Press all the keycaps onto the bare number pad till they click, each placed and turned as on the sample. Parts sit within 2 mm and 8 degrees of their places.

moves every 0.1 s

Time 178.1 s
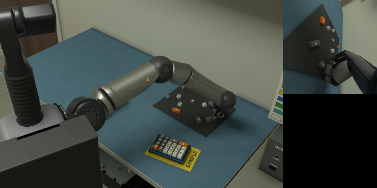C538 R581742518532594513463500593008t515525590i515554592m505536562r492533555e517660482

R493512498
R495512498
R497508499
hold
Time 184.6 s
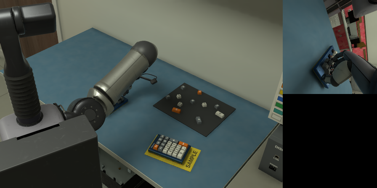C538 R480740543474594524433500426009t515523590i515552592m505536557r492535552e504653494

R498498500t500501500i499503501
R497496501e502501499
Re502502500
R497497501i499502500m500500501
Ri500501500m500500503r500499502
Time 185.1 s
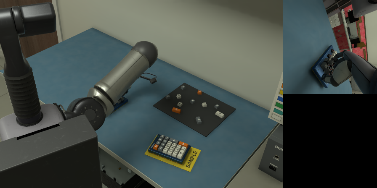C538 R480739544474594523433500426009t515524590i514555592m505536558r492535552e504653494

Ri500500499m500500504
Rt500501500r500500503
Rm500500502r500500502
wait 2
R500499499
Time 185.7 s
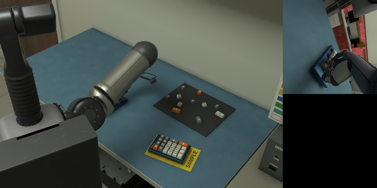C538 R480739544474594524433500426008t515525590i515555592m505536562r492534555e504653494

hold
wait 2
R498499497493500497500
R497499496487499494500
R496499494482499491500
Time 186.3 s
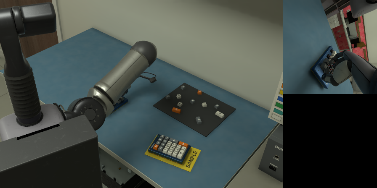C538 R480739543476595519433498426008t515525590i515555592m505536562r492534555e502653495

R495499494480498490500
R494499494479499490500
R494500494480499491500
R496503495485499493500
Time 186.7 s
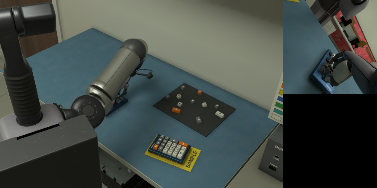C538 R479739541487599497433489427008t515525590i515555592m505536562r492534555e494656501

R497506497
R499510498
R500513499
R500513499
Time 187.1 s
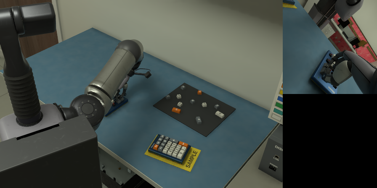C538 R478740540491599490433487427008t514525588i515555592m505536562r492534555e490658504

Rt500499503
Rt500498504
Rt500498505i500499501
hold
Rt500497506
R499509498t499491506i499504501
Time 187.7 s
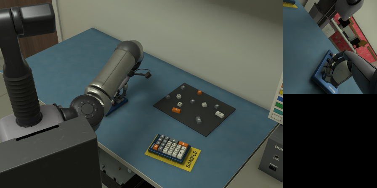C538 R479741540491599491433487427007t514526588i515555591m505536562r492534555e490659504

R500501498t499485505i499510500
R501492498499501500500t499483506i499511500
R507487498499504500500t498483505i499506499
R515485498500509500500t499485503i500501499
